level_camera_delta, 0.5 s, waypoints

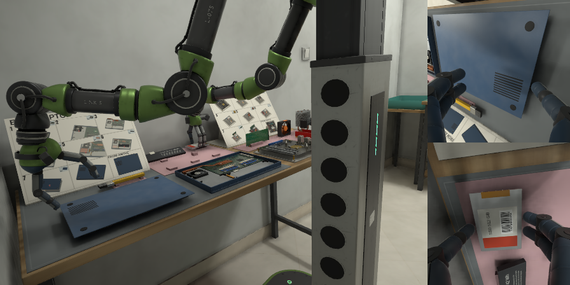R -113 314 1321, 0 100 0, 58 0 -81, 70, tips 0 -44 146, 12 43 147, -12 43 147. L -377 245 647, 38 88 28, -70 48 -53, 96, tips 0 57 145, 12 -56 146, -12 -55 146. Base. Camera 343, -2 24 97, 100 9 0

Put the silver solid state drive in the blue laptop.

R500500500500500500483t500510499i500493499m500492500 L500500500500500500501t500500500i500500500m500499500 B500500500
